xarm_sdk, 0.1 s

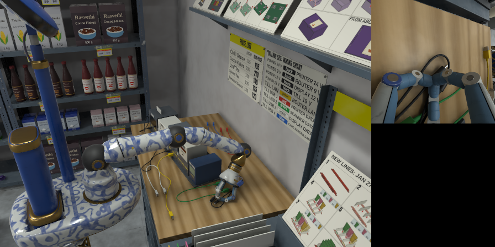R 535 -177 859, -62 -22 -75, -65 68 33, 0, tips 0 -8 132, 7 1 133, -3 3 132. Base. Camera -29 -1042 1790, 37 80 -46, 90 -43 -2
arm.set_servo_cartesian([534.9, -176.9, 859.2, 156.1, -34.4, -122.2])
arm.set_gripper_position(0)
arm.move_thumb(0.0, -8.5, 131.9)
arm.move_index(7.2, 1.2, 132.7)
arm.move_middle(-3.4, 3.3, 132.1)
base.move(0.0, 0.0, 0.0)

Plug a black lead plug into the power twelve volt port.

arm.set_servo_cartesian([534.4, -176.9, 858.2, 156.1, -34.4, -122.2])
arm.set_gripper_position(5)
arm.move_thumb(0.0, -14.0, 131.3)
arm.move_index(9.7, 5.7, 130.2)
arm.move_middle(-9.4, 5.3, 130.6)
base.move(-0.1, -0.2, 0.0)
